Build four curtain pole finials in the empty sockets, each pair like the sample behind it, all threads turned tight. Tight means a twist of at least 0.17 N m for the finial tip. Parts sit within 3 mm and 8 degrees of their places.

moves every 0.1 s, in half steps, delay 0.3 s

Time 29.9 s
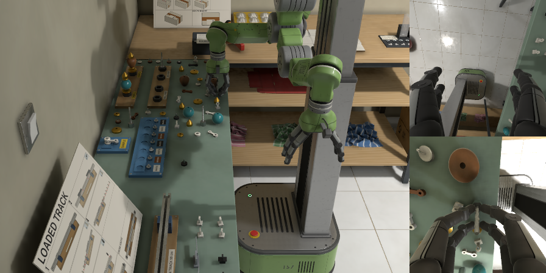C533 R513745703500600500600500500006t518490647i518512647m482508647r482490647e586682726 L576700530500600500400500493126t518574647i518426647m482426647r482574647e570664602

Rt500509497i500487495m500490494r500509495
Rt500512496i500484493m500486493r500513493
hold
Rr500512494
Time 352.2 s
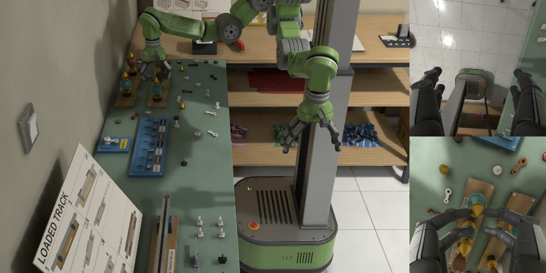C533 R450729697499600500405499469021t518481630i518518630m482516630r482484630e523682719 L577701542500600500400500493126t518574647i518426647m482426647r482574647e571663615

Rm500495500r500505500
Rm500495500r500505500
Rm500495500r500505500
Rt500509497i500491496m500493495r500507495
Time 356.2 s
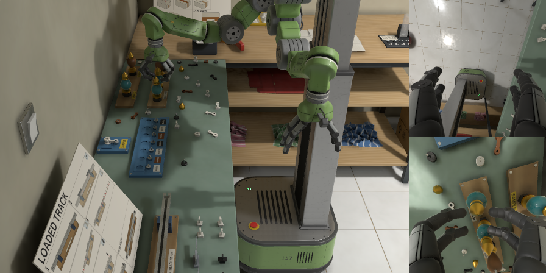C533 R453729699499600500403499523035t518475631i518525630m482525631r482475631e525684720 L577701542500600500400500493126t518574647i518426647m482426647r482574647e571663615

R516476488500448500500m500502501r500498501
R518488486500436500500t500500501i500501501
R520496486500430500500
R520498484500428500500
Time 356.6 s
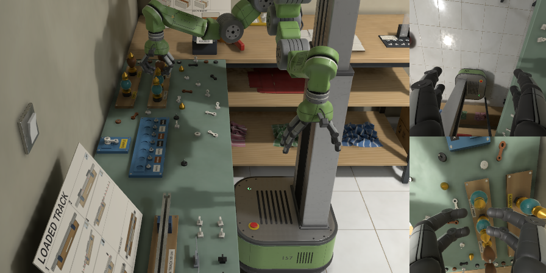C533 R454721697499600500400499506031t518476630i518523630m482523630r482477630e525682719 L577701542500600500400500493126t518574647i518426647m482426647r482574647e571663615

R522500484500426500500
R522500484500428500500
R522500484500428500500
R520500484500428498500
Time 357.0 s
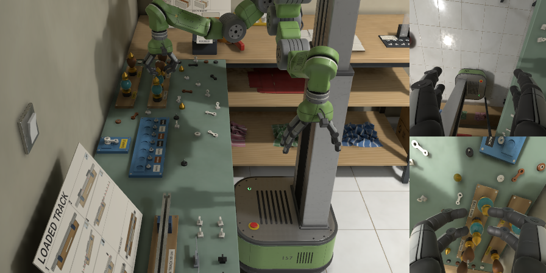C533 R458720694499600499410499456032t518476631i518524631m482524630r482476630e528682718 L577701542500600500400500493126t518574647i518426647m482426647r482574647e571663615

R520502484500426498500
R520502484500428500500
R522504484500428500500
R522504484500428500500
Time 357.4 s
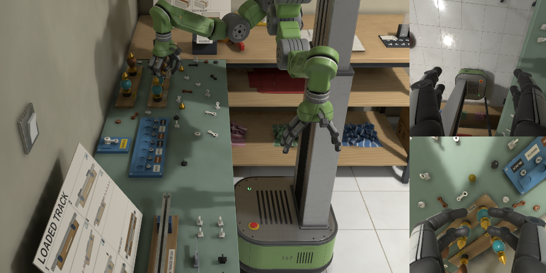C533 R462720690500600499444499417032t518476631i518524631m482524630r482476630e531681718 L577701542500600500400500493126t518574647i518426647m482426647r482574647e571663615

R522502484500428500500
R522504484500428500500
R520506484500428500500
R520510484500428500500
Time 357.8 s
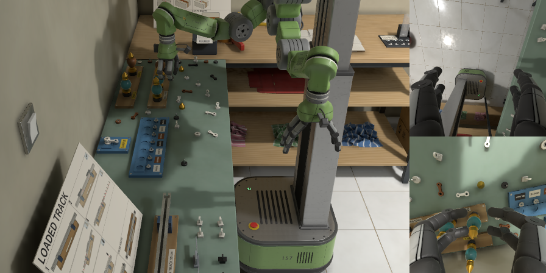C533 R466721687500600499487499401032t518476631i518524631m482524630r482476630e533681717 L577701542500600500400500493126t518574647i518426647m482426647r482574647e571663615

R522512484498428500500
R522520484498428500500
R520532484500430500500
R520540486500434500500
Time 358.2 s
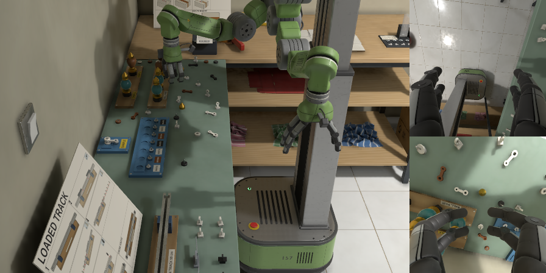C533 R470723682500600500545500411032t518476631i518524631m482524630r482476630e537680717 L577701542500600500400500493126t518574647i518426647m482426647r482574647e571663615

R516538488500448500500
R512528492500464500500
R506514498498482500500
hold
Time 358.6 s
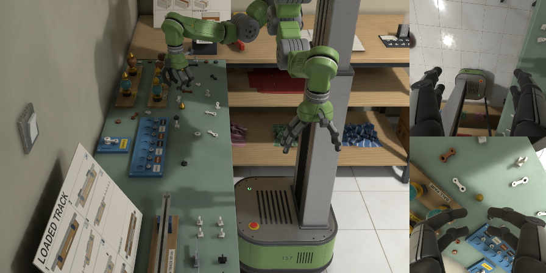C533 R474730679501600500582499442032t518476631i518524631m482524630r482476630e540682716 L577701542500600500400500493126t518574647i518426647m482426647r482574647e571663615

hold
R502500502500500502500
hold
R502498502500500500500
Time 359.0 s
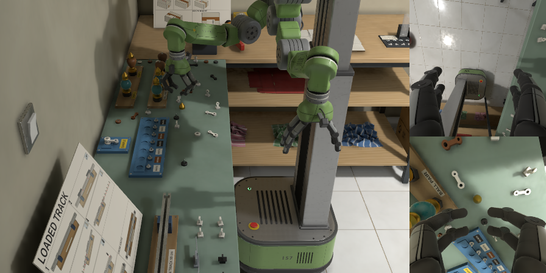C533 R475732678501600499588499453032t518476631i518524631m482524630r482476630e540683717 L577701542500600500400500493126t518574647i518426647m482426647r482574647e571663615

hold
hold
R502514500
R502530500
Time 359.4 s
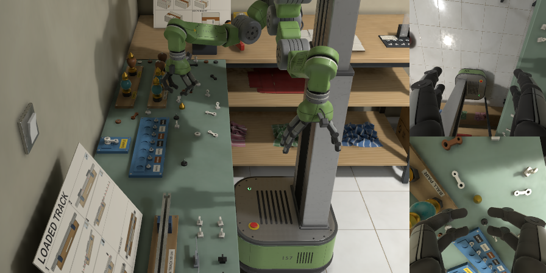C533 R475732678501600500588499453032t518476631i518524631m482524630r482476630e540683717 L577701542500600500400500493126t518574647i518426647m482426647r482574647e571663615

R500550500
R500560500
R502562500
R502554502
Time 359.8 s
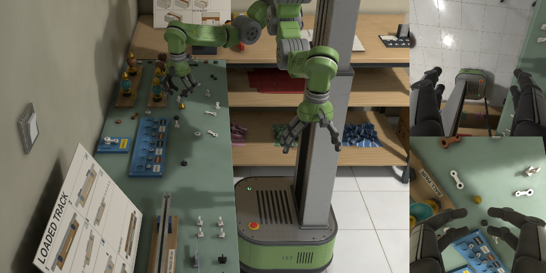C533 R475737678501600500588499453032t518476631i518524631m482524630r482476630e541685717 L577701542500600500400500493126t518574647i518426647m482426647r482574647e571663615

R502540502
R502526502
hold
R502502502
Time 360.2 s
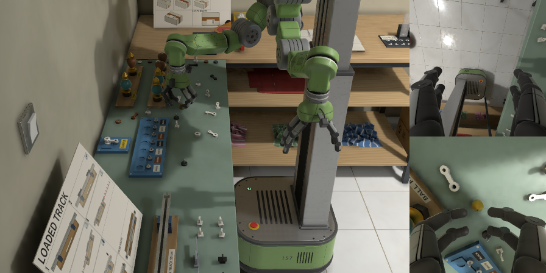C533 R475749678501600500588499453032t518476631i518524631m482524630r482476630e541687717 L577701542500600500400500493126t518574647i518426647m482426647r482574647e571663615

hold
Rt500503500i500497500m500497500r500502500
Rt500506500i500495500m500495500r500508500
Rr500510500
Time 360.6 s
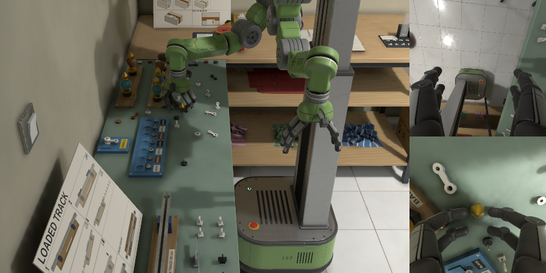C533 R475752678501600500588499453032t518476631i518524631m482524630r482476630e541688717 L577701542500600500400500493126t518574647i518426647m482426647r482574647e571663615

Ri500495500m500495500r500505500
Rt500502500i500495500m500495500r500504500
Rt500502500i500495500m500495500r500502500
Rt500498499i500499499m500499499
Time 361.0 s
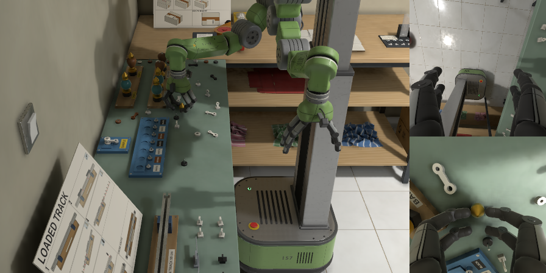C533 R475752678501600500588499453021t518482631i518519631m482519630r482484630e541688717 L577701542500600500400500493126t518574647i518426647m482426647r482574647e571663615

Rt500500498i500496497m500498498r500504498
Rt500503497i500493496m500495497r500506496
Rm500494497r500507496
Rt500506498i500492497m500493497r500507497
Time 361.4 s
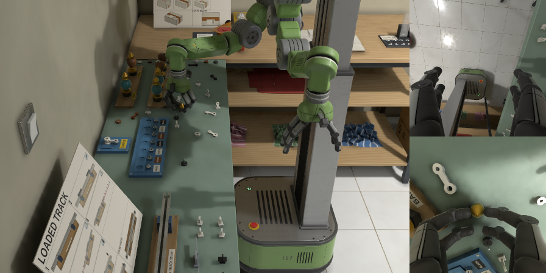C533 R475752678501600500588499453020t518481630i518517630m482515630r482486630e541688717 L577701542500600500400500493126t518574647i518426647m482426647r482574647e571663615

Rm500495499r500505499
Rt500507498i500491497
hold
Rr500501500
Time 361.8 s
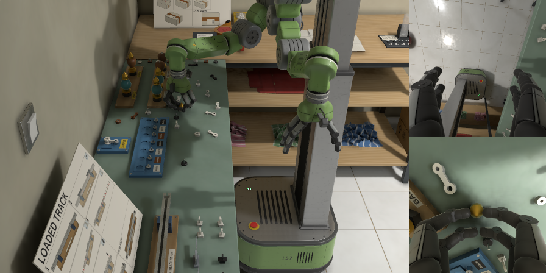C533 R475751678501600500588499453018t518482630i518516630m482509627r482494626e541688717 L577701542500600500400500493126t518574647i518426647m482426647r482574647e571663615

R500498502t500504498i500493497m500501501r500499501
R500482504500498500500i500494498m500502502r500498502
R498460510500492500500t501503499i500495498m500503502r500497502
R494432528500476500500t501502499i500496499m500503502r500497502
R492416546500458500500i500497498m500503501r500497501
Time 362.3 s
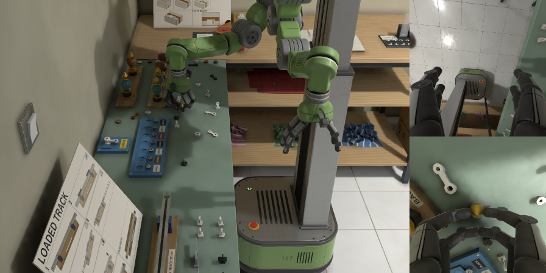C533 R475750678501600500588499453017t518482631i518516631m482509628r482493628e541687717 L577701542500600500400500493126t518574647i518426647m482426647r482574647e571663615

R487416562500442500500t500501499i500497499m500503501
R485428572500432500500r500498501
R483444578500428500500i500498499
R483458578502428500500t500502499i500497498m500500499
